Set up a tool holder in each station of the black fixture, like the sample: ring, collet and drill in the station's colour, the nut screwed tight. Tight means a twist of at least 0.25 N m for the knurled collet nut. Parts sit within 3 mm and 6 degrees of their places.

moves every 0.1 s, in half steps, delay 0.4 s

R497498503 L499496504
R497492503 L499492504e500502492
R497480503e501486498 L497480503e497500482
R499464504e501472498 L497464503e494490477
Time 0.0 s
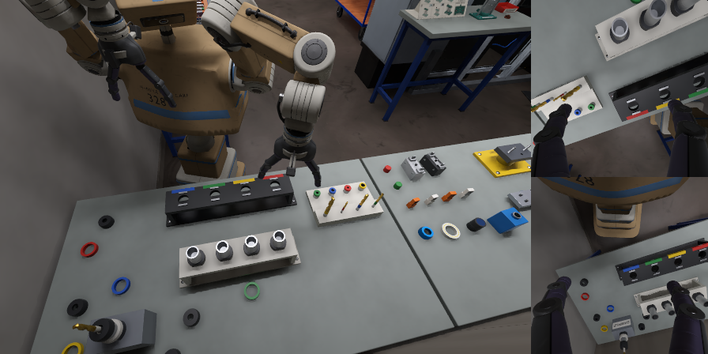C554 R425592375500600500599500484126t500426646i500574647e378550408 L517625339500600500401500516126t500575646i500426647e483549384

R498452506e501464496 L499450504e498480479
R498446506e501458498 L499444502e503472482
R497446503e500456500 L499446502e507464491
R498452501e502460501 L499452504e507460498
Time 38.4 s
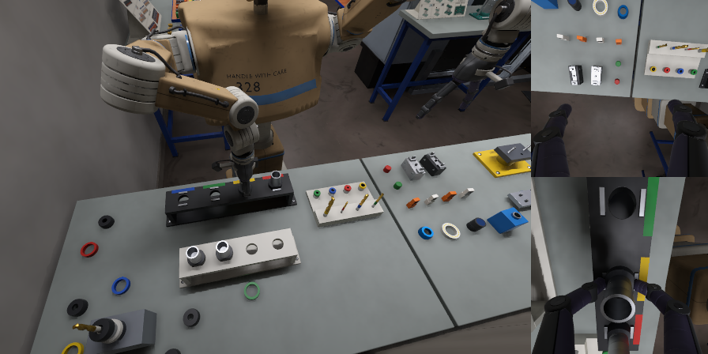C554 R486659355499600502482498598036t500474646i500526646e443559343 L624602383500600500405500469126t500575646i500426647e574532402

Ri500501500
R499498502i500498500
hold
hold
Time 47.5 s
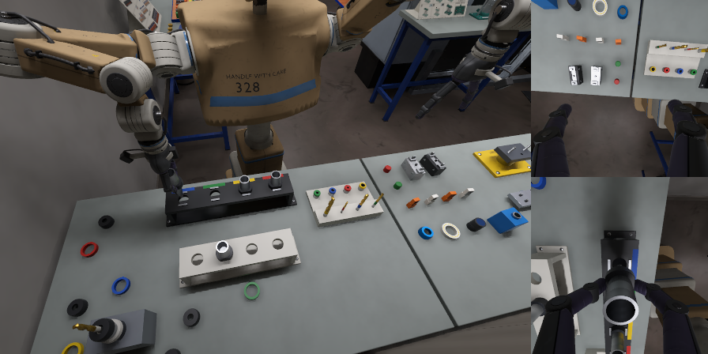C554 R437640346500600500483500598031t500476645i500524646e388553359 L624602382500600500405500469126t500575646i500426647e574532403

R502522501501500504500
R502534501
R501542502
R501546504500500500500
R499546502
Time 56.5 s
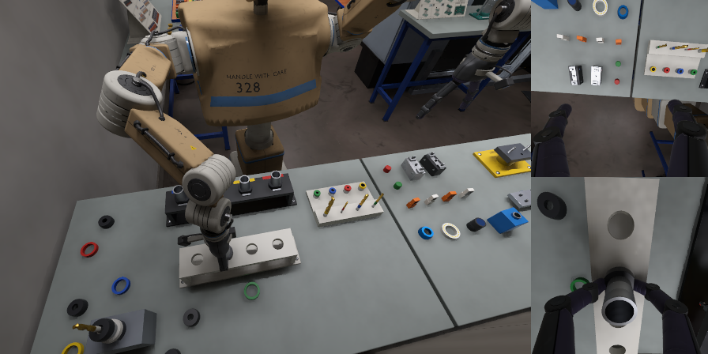C554 R474660302500600500482500598031t500476645i500523646e439569339 L624602382500600500405500469126t500575646i500426647e573532403

hold
hold
R499480504
R499462504
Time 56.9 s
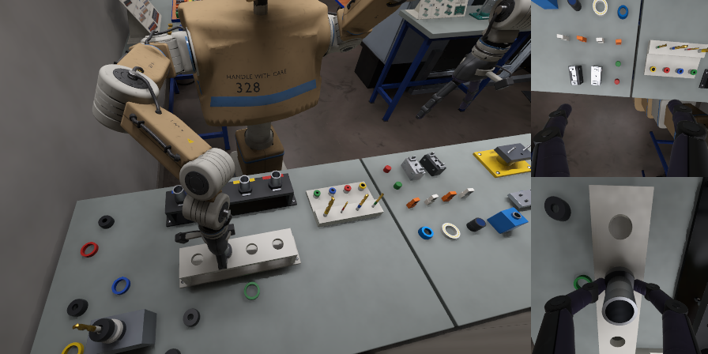C554 R474656302500600500482500598031t500476645i500523646e438566340 L624602382500600500405500469126t500575646i500426647e573532403

R499442504
R498428506
R497426512
R493434523
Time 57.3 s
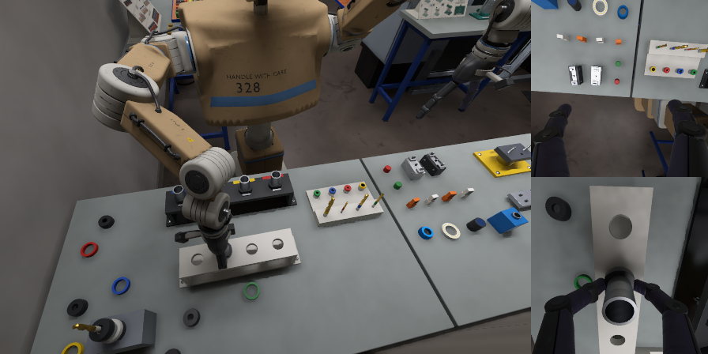C554 R474654302500600500482500598031t500476645i500523646e438564340 L624602382500600500405500469126t500575646i500426647e573532403

R484446550e465462513
R477458575e444460515
R473470588e443462519
R473478594e445470520
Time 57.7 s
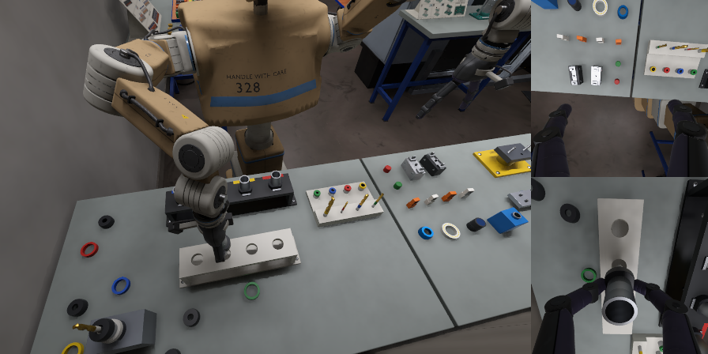C554 R474640303500600500482500598031t500476645i500523646e436556343 L624602382500600500405500469126t500575646i500426647e573532403

R473486596e448482516
R473490596e452488516
R472494598e457494513
R473500594e466498511
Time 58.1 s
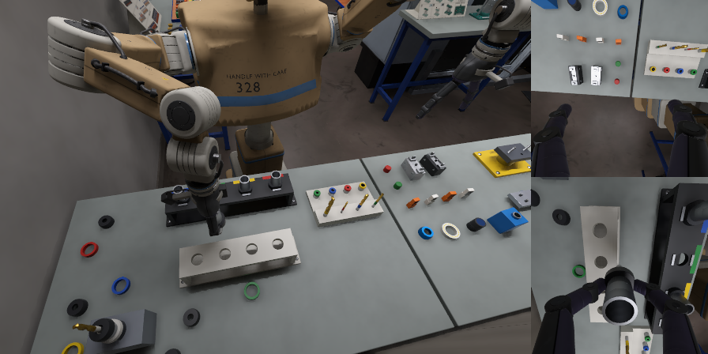C554 R470633319500600499482501598031t500476645i500523646e423548347 L624602383500600500405500469126t500575646i500426647e574531403

R477514583e478506504
R482524570e486512498
R490530543e498516491
R496528520e506518487
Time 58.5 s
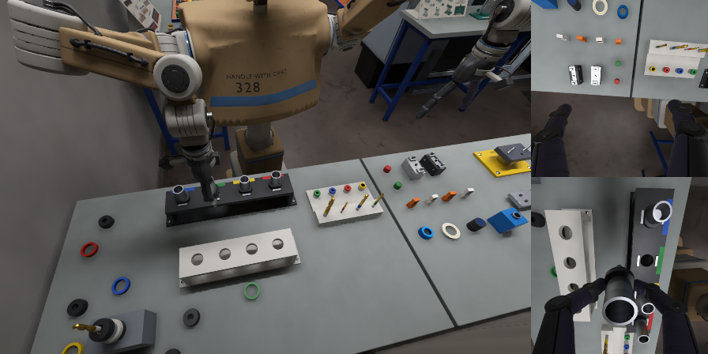C554 R464632339500600499482501598031t500476645i500523646e412546350 L624602382500600500405500469126t500575646i500426647e574532403

R500516506e505512491
R499502504e503504497
hold
hold
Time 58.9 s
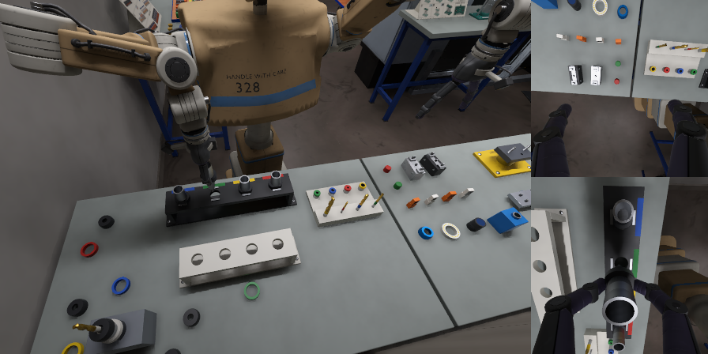C554 R461637350500600499482501598031t500476645i500524646e411548350 L624602383500600500405500469126t500575646i500426647e574532403

hold
hold
R501494502
hold
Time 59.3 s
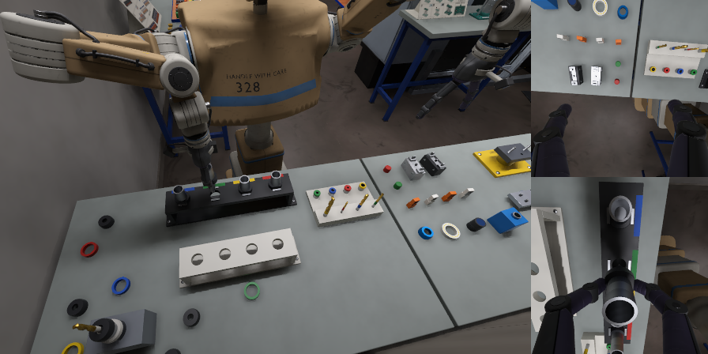C554 R461640351500600500482500598031t500476645i500524646e411549349 L624602382500600500405500469126t500575646i500426647e574531402

R501494502
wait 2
R501508502502500501500
R502522501
R502536501
R501544502
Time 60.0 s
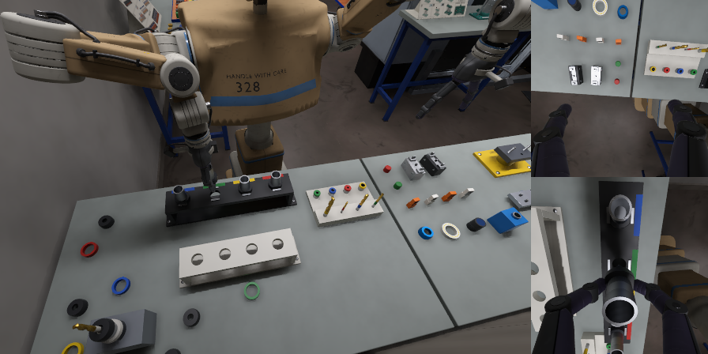C554 R461640351500600500482500598031t500476645i500524646e411549349 L624602382500600500405500469126t500575646i500426647e574531402

R499550504
R498546501
R499540502e513524489
R501530502
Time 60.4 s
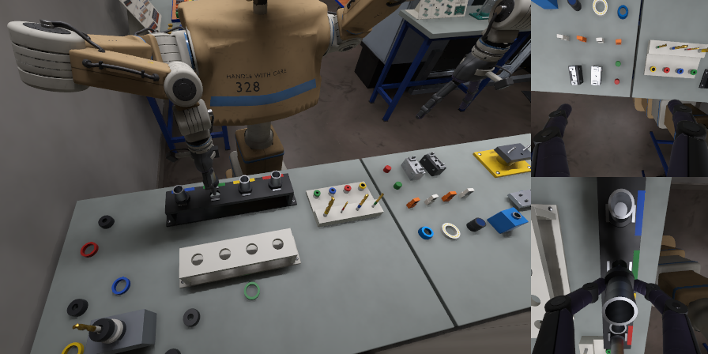C554 R462647350500600501482499598031t500476645i500523646e414555345 L624602382500600500405500469126t500575646i500426647e574531402

R501516502
hold
R499496504
R498496506
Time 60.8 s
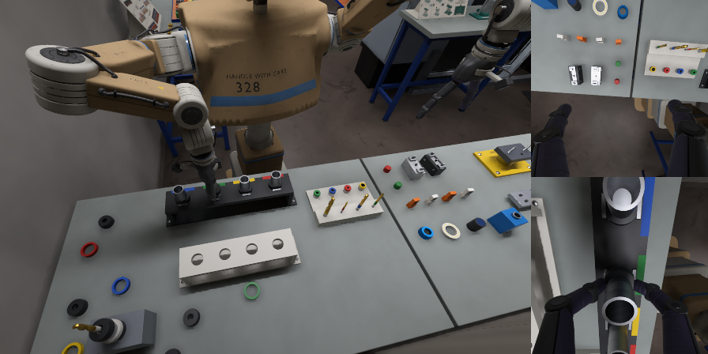C554 R462657350500600501482499598031t500476645i500523646e416561343 L624602382500600500405500469126t500575646i500426647e574532403

R498496508
R498498506
R499498502
hold
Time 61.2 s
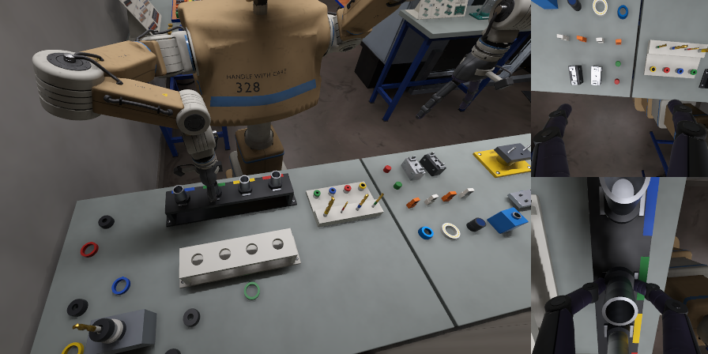C554 R462659350500600501482499598031t500476645i500524646e417561342 L624602382500600500405500469126t500575646i500426647e574532403

R500498500
R501500498
hold
hold
R500502500t500514495i500478492
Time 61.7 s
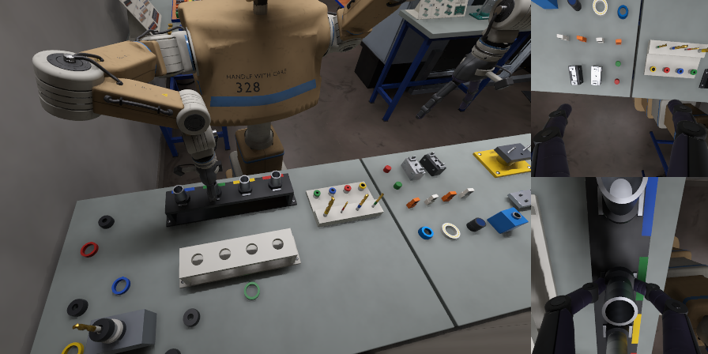C554 R462659351500600501482499598031t500476645i500524646e416562342 L624602383500600500405500469126t500575646i500426647e574532403

Rt500501500i500499500
Rt500498500i500502500
Rt500496500i500504501
Rt500492500i500510501
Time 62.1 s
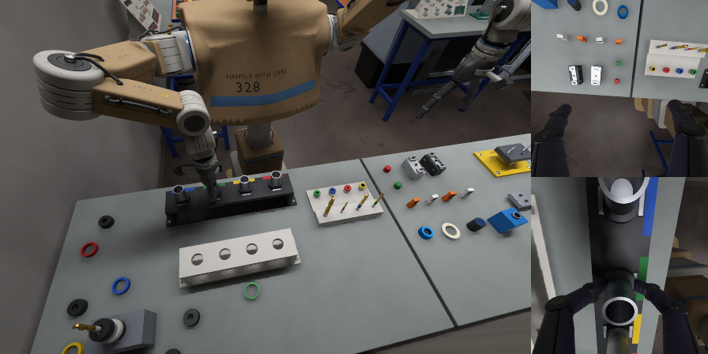C554 R462659351500600502482498598031t500476645i500524646e416562342 L624602383500600500405500469126t500575646i500426647e574532403

Rt500490500i500511501
Rt500494500i500512501
Rt500498500i500512501
Ri500502500
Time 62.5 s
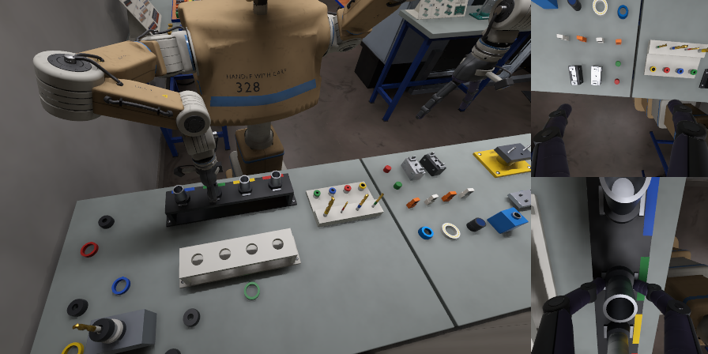C554 R462659350500600502482498598037t500472645i500525646e417562342 L624602382500600500405500469126t500575646i500426647e574532403

Ri500498500
hold
hold
hold
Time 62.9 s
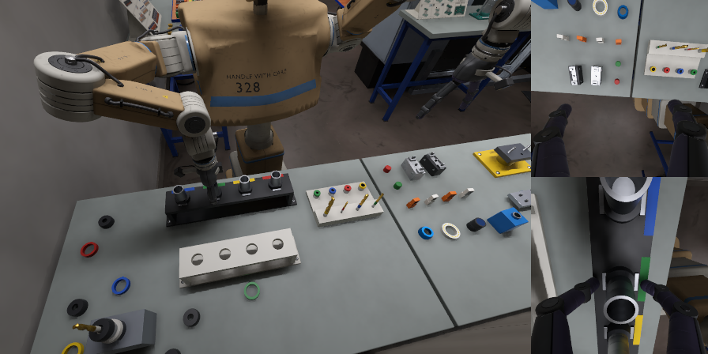C554 R462660350500600501482499598056t500465646i500538647e417562342 L624602382500600500405500469126t500575646i500426647e574532403

Ri500499500
hold
R499486502
R499468502
R494446500t500499500i500501500
R485424496
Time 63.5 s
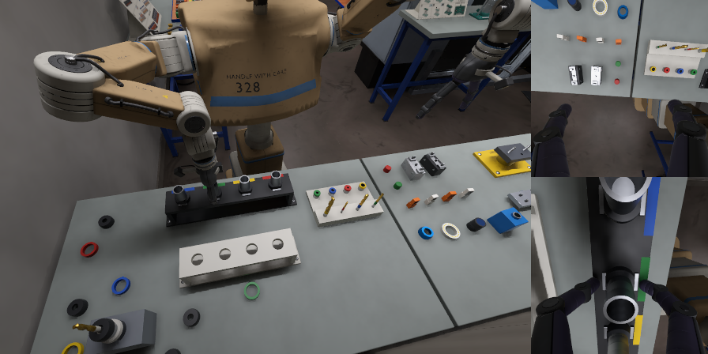C554 R462660350500600501482499598053t500465646i500535647e417562342 L624602382500600500405500469126t500575646i500426647e574532403

R463420485
R435436473
R413460463e416494541
R401482460
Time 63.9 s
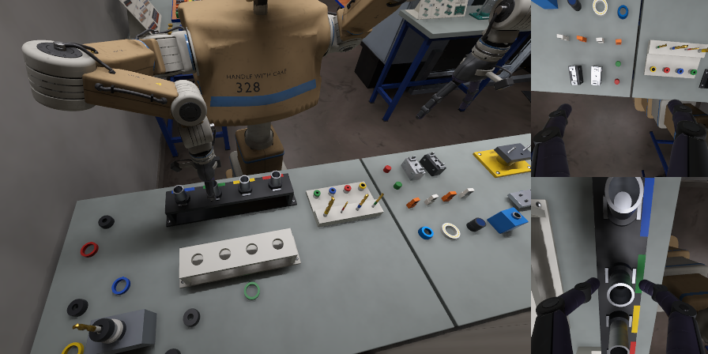C554 R460649349500600501482499598054t500465646i500535647e412555346 L624602382500600500405500469126t500575646i500426647e574532403

R397498459
R399506459
R400512457
R397518459
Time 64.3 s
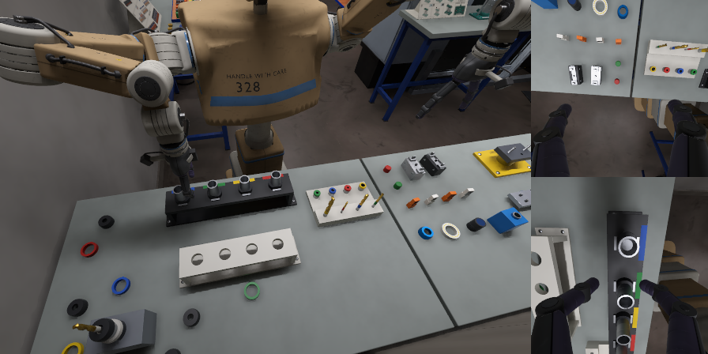C554 R444640342501600501482499598054t500464646i500535647e394554355 L624602383500600500405500469126t500575646i500426647e574532402

R397522460497502503500e461530528
R397524460
R399524461
R400528464
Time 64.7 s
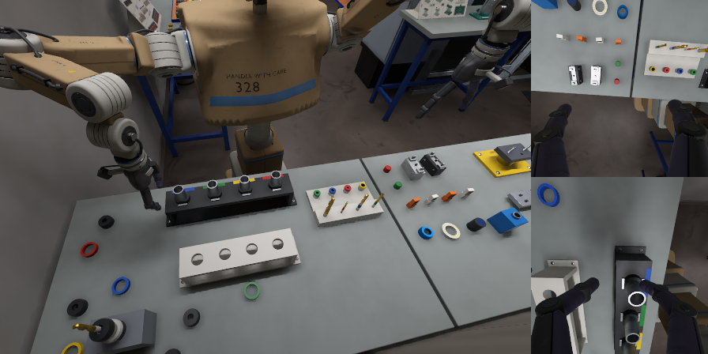C554 R422643333501600502482498598054t500464646i500535647e380562362 L624602382500600500405500469126t500575646i500426647e574532402

R399530461
R401532462
R400536464
R404540465
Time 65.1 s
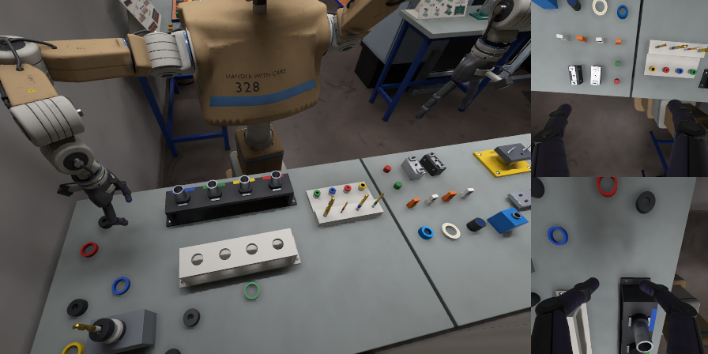C554 R401649325501600501483499598054t500464646i500535647e373569368 L624602382500600500405500469126t500575646i500426647e574532403

R409548468
R419558471e522534467
R439558479e517544469
R467554491497502503500e514538479
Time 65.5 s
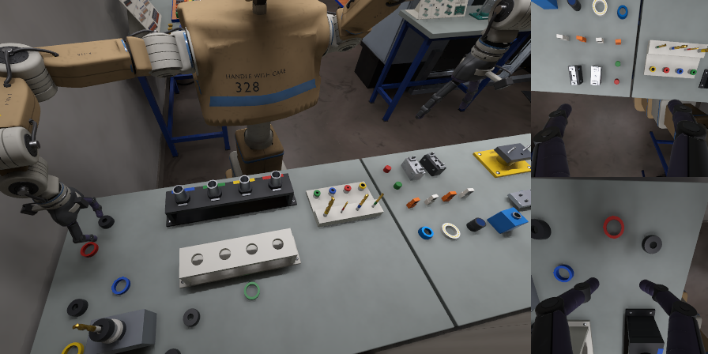C554 R383656317501600502483499598054t500464646i500535647e373571367 L624602382500600500405500469126t500575646i500426647e574532402

R488536499e507528490
R498514501e504514495
Re503504497
hold
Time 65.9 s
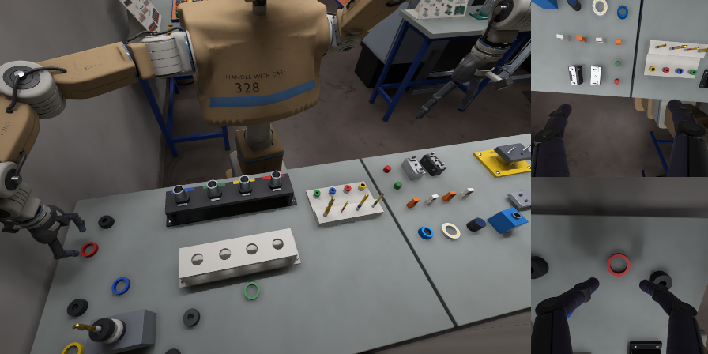C554 R368668312501600501483499599054t500464646i500535647e377578361 L624602382500600500405500469126t500575646i500426647e574532403

hold
R501508504
R501520502
R501532502
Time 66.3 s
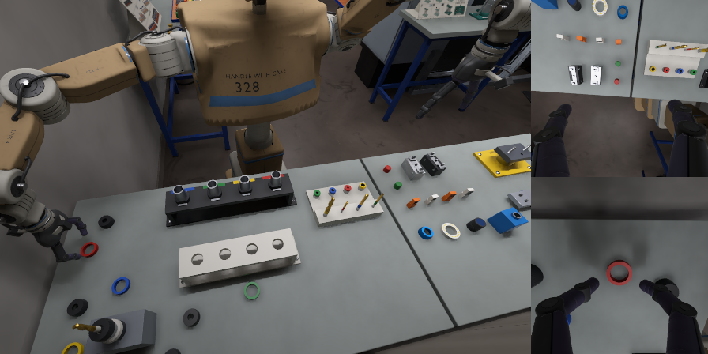C554 R367671311500600500484500599054t500464646i500535647e378581361 L624602382500600500405500469126t500575646i500426647e574531402

R503536503498500501500
R503532503
R501520502
R501508502
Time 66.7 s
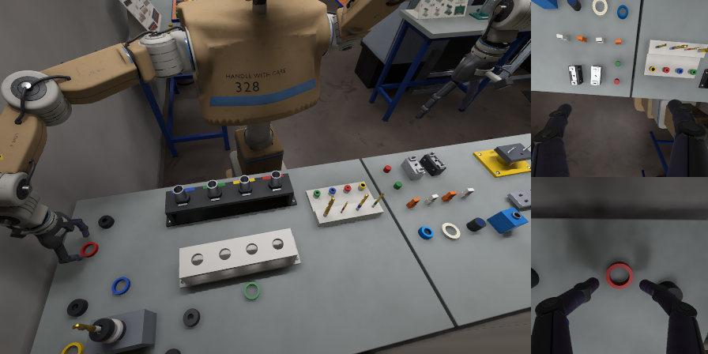C554 R367676311500600501484499599054t500464646i500535647e378583360 L624602382500600500405500469126t500575646i500426647e574532402

hold
Rt500504500i500495500
hold
Rt500504500
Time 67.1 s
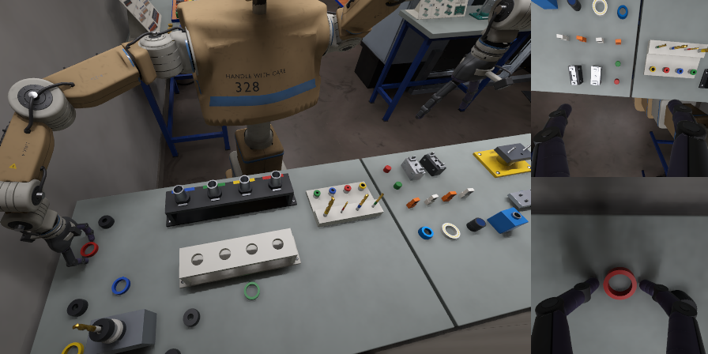C554 R367682311499600500484500599054t500464646i500535646e379586359 L624602382500600500405500469126t500575646i500426647e574531402

Rt500504500i500495500
Rt500504500
Rt500504500i500495500
Rt500504500i500501500
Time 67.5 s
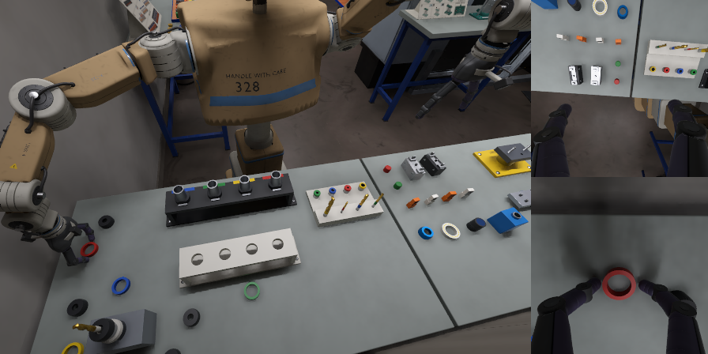C554 R367682312499600500484500599049t500468646i500533646e379586359 L624602382500600500405500469126t500575646i500426647e574532402

Rt500504500i500501500
Rt500499500i500499500
Rt500505499i500489499
Rt500511497i500478495
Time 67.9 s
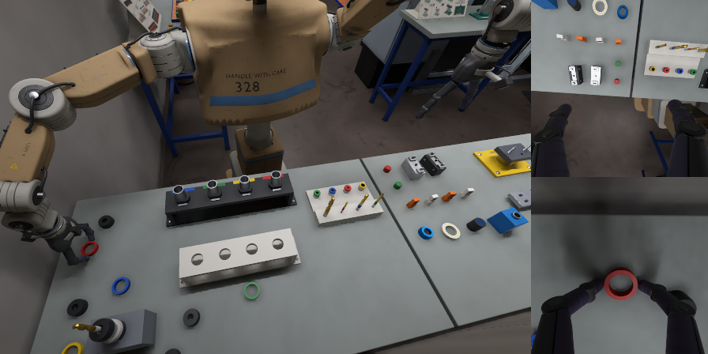C554 R367682312499600500484500599043t500473646i500532646e379586359 L624602382500600500405500469126t500575646i500426647e574532402

Rt500517494i500472492
Ri500475492
Rt500518494i500475492
Ri500474492
hold
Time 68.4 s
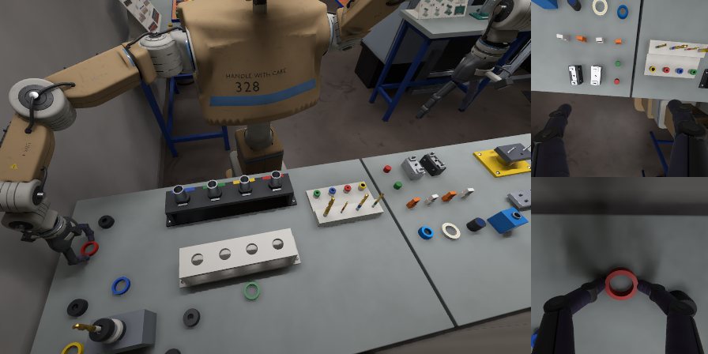C554 R367682312499600500484500599039t500474646i500529646e379586359 L624602382500600500405500469126t500575646i500426647e574532402

hold
R501484502
R501470502
R507448504
R517432507
R533424516500498500500
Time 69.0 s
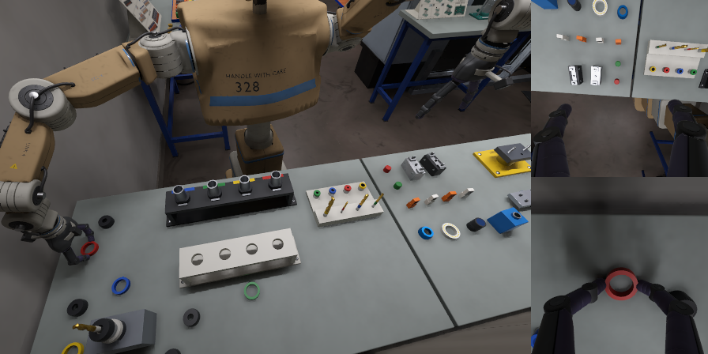C554 R367682312499600500484500599038t500475645i500530646e379586359 L624602382500600500405500469126t500575646i500426647e574532402

R548420522
R563426526
R577434528
R587442531
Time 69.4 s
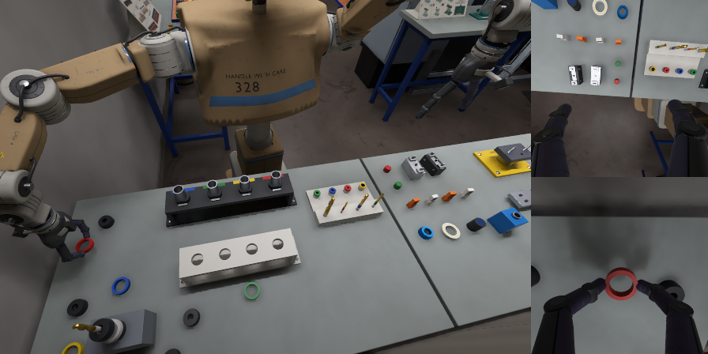C554 R369670312499600499483501599038t500475645i500529646e375580364 L624602382500600500405500469126t500575646i500426647e574532402

R590450534
R595456537
R595464539502498499500
R597468540e526462480
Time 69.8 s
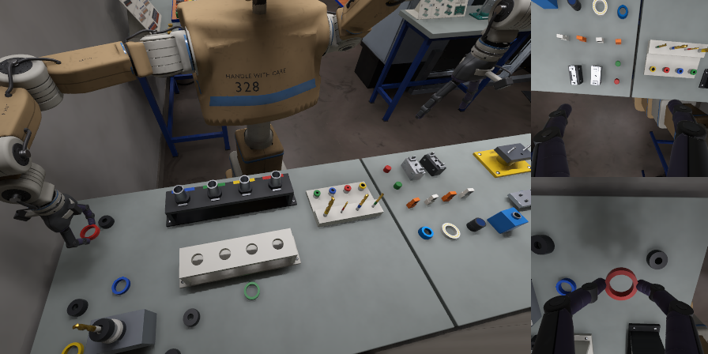C554 R381657316499600498483502598038t500475645i500529646e372577368 L624602382500600500405500469126t500575646i500426647e574532402

R599472538e532462474
R603474540e540464468
R605478540e548466464
R603482540e555468461
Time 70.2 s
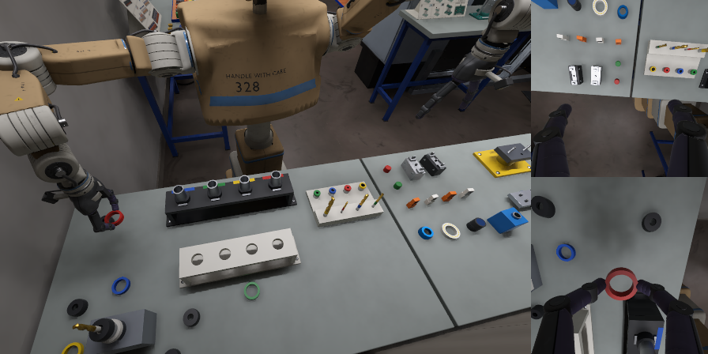C554 R403648324499600498482502598038t500475645i500529646e375567366 L624602382500600500405500469126t500575646i500426647e574532402

R605482540502498499500e563466460
R603484540e572466460
R605486540e579468462
R605488540e585472464
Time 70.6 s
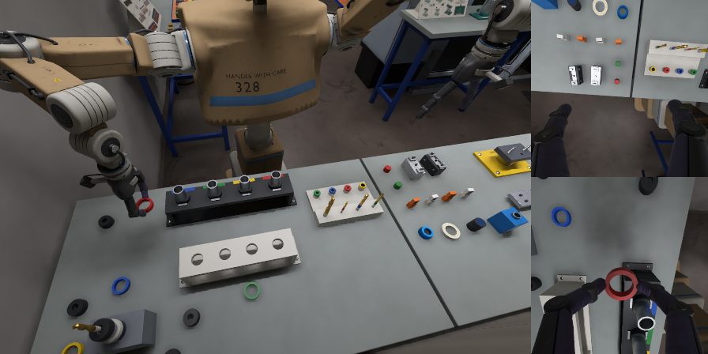C554 R424643331498600498482502598038t500475645i500529646e384560359 L624602382500600500405500469126t500575646i500426647e574532402

R606488543e592476468
R606488543e597478473
R605490540502498499500e602482479
R603490540e600486485
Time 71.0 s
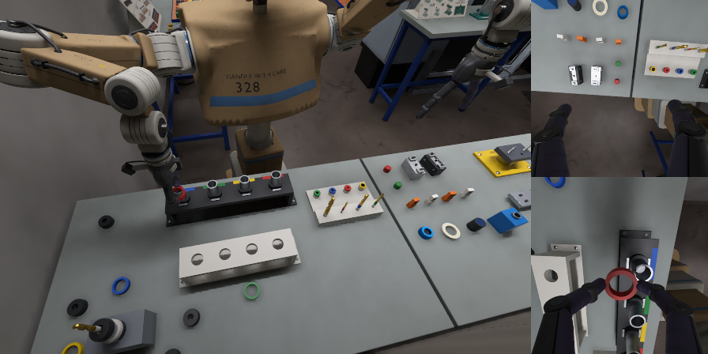C554 R443640337498600498481502598038t500475645i500529646e396554353 L624602382500600500405500469126t500575646i500426647e574532403

R601490539e600490493
R601492539e601494502
R601494539
R603496540501498498500
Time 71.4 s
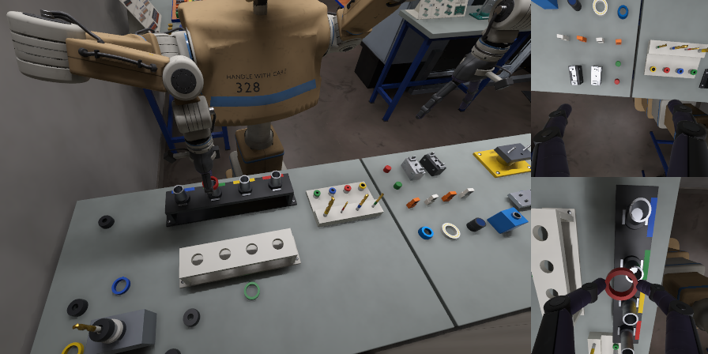C554 R466638345498600498480501598038t500475645i500529646e417548348 L624602382500600500405500469126t500575646i500426647e574532403

R599498538
R592506534
R577514528
R546522519
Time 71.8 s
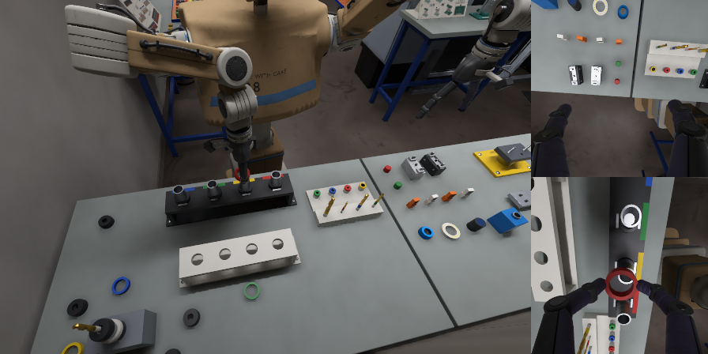C554 R488637353498600499480501598038t500475645i500529646e439546348 L624602383500600500405500469126t500575646i500426647e574532403

R520526510
R503516503
hold
hold
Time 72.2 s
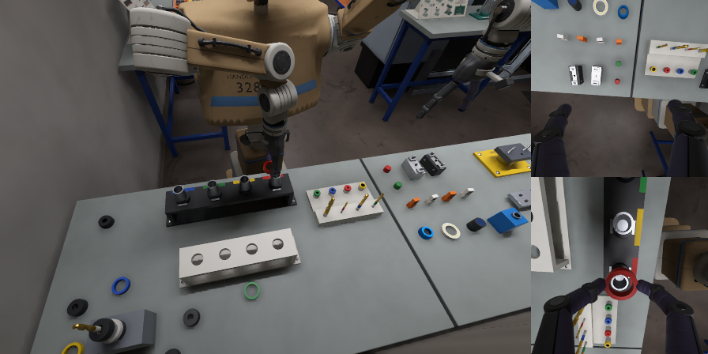C554 R510639360498600499479500598038t500475645i500529646e461550353 L624602383500600500405500469126t500575646i500426647e573532403

hold
hold
hold
R494498500
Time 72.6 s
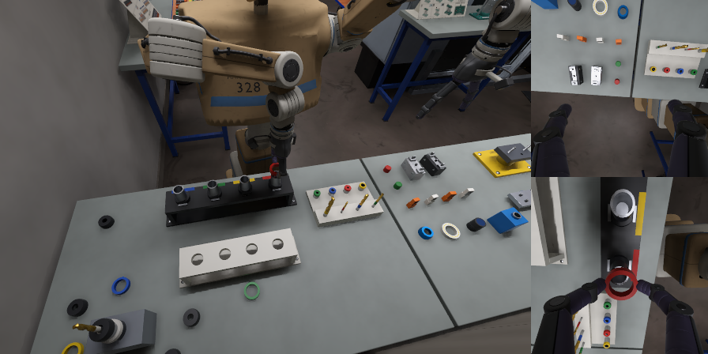C554 R511642361499600499479500598038t500475645i500529646e462552353 L624602382500600500405500469126t500575646i500426647e573532403

hold
R496498501
hold
hold
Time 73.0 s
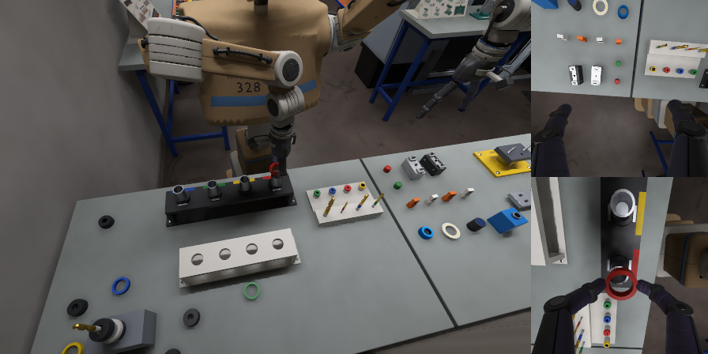C554 R511642361499600499479501598038t500475645i500529646e462551352 L624602383500600500405500469126t500575646i500426647e574532403

R497508497
R495516495502500501500
R495522496
R496524499
R498534501e509518496
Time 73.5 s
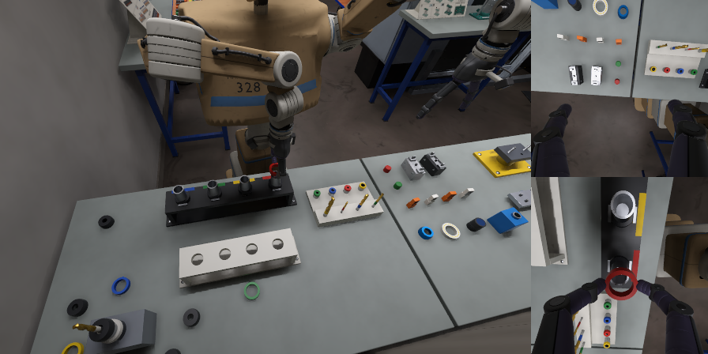C554 R511643360499600499479501598038t500475645i500529646e462552352 L624602383500600500405500469126t500575646i500426647e574532403

R497542503
R498538501
R498530501
R498518501
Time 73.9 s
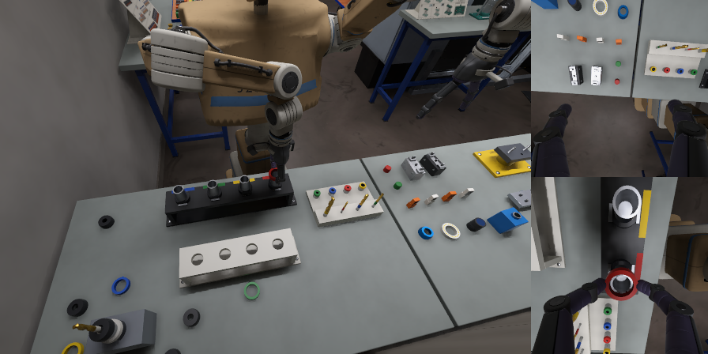C554 R511649359499600500479499598038t500475645i500529646e463556351 L624602383500600500405500469126t500575646i500426647e574532403

hold
hold
hold
Rt500509498i500486497
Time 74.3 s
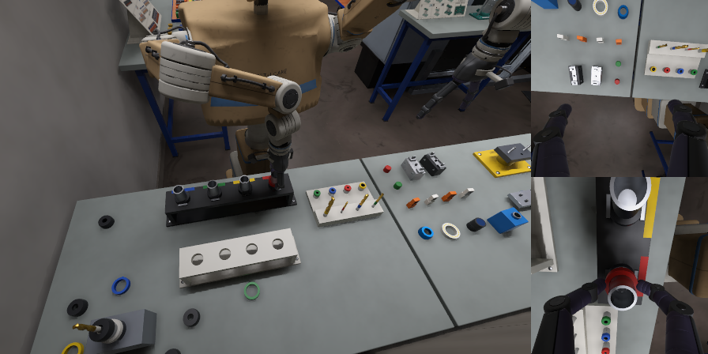C554 R511656359498600500479499598038t500475645i500529646e464560350 L624602383500600500405500469126t500575646i500426647e574532403

Rt500501500i500499500
Rt500498500i500502500
Rt500496500i500504500
Rt500496500i500504500
hold
Rt500496500i500501500
